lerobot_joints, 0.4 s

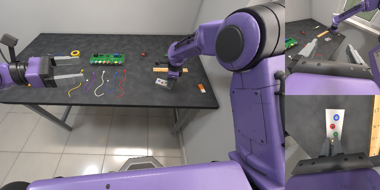R joints 137 -9 -1 91 23 -54 120, 550 -204 31, 0 -1 -100, 96 -27 0, 14. L joints 131 95 64 128 -17 -52 145, 433 187 281, 33 -91 -24, -93 -36 7, 94. Torso joints 641. Camera 122 -6 546, 57 -5 -82, -9 -100 0
{"right_j1.pos": 137.4, "right_j2.pos": -8.8, "right_j3.pos": -0.7, "right_j4.pos": 90.7, "right_j5.pos": 23.3, "right_j6.pos": -54.5, "right_j7.pos": 119.6, "right_grip.pos": 15, "left_j1.pos": 131.3, "left_j2.pos": 94.7, "left_j3.pos": 63.9, "left_j4.pos": 127.9, "left_j5.pos": -16.6, "left_j6.pos": -51.8, "left_j7.pos": 144.9, "left_grip.pos": 100, "t1.pos": 641.1}

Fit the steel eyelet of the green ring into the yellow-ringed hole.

{"right_j1.pos": 138.9, "right_j2.pos": -8.7, "right_j3.pos": -0.5, "right_j4.pos": 91.6, "right_j5.pos": 23.4, "right_j6.pos": -54.4, "right_j7.pos": 119.4, "right_grip.pos": 15, "left_j1.pos": 131.3, "left_j2.pos": 94.7, "left_j3.pos": 63.9, "left_j4.pos": 127.9, "left_j5.pos": -16.6, "left_j6.pos": -51.8, "left_j7.pos": 145.0, "left_grip.pos": 100, "t1.pos": 641.1}
